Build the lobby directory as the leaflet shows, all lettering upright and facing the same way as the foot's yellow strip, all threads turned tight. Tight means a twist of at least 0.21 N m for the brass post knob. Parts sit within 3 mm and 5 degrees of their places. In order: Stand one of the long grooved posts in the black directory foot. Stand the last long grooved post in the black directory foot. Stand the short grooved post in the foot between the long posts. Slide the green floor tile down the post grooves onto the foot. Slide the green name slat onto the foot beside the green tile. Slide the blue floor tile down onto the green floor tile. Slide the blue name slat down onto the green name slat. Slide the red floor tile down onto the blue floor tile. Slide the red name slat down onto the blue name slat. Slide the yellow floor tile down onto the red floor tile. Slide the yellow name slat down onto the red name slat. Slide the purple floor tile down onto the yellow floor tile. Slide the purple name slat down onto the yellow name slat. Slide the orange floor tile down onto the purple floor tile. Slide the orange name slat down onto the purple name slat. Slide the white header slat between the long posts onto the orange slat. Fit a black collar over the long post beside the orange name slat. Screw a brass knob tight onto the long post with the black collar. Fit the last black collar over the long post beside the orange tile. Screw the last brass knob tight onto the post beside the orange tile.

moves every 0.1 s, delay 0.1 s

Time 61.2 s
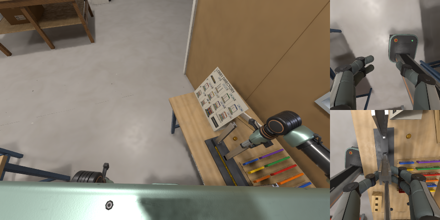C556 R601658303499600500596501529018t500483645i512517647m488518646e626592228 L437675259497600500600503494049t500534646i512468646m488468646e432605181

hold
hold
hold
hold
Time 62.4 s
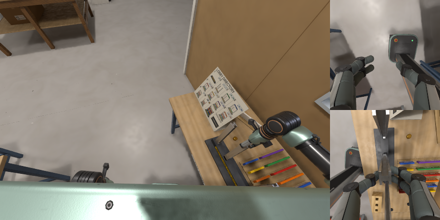C556 R601658303499600500596500529018t500483645i512517647m488518646e626593228 L437675260497600500600503494049t500534646i512468646m488468646e433605181

R500503500
R500503500
R501503499
R501502499
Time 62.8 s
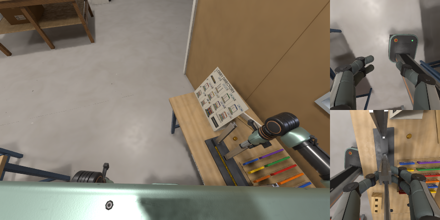C556 R601660304499600500596501529018t500483645i512517647m488518646e624595228 L437675260497600500600503494049t500534646i512468646m488468646e433605181

R500502500500499499500
hold
R499499500500500500500
hold
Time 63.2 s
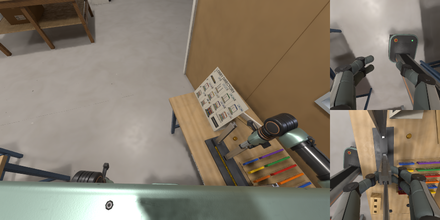C556 R602662304500600500595500530018t500483645i512517647m488518646e623597227 L437675260497600500600503494049t500534646i512468646m488468646e433605181

hold
hold
hold
hold
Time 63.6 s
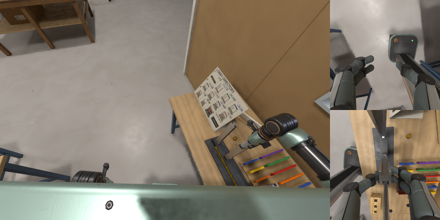C556 R602662304500600500595500530018t500483645i512517647m488518646e623597228 L437675260497600500600503494049t500534646i512468646m488468646e433605181

hold
R498499500
hold
hold
hold
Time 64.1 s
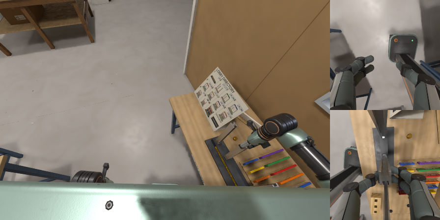C556 R601662304500600500595500530018t500483645i512517647m488518646e623597227 L437675260497600500600503494049t500534646i512468646m488468646e433605181

hold
R499500499
R498502499
R498504499
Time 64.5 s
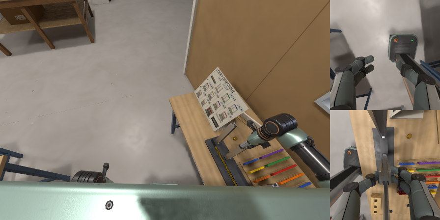C556 R601662304500600500595500530018t500483645i512517647m488518646e622597227 L437675260497600500600503494049t500534646i512468646m488468646e433605181

R499504500
R499503500
hold
hold
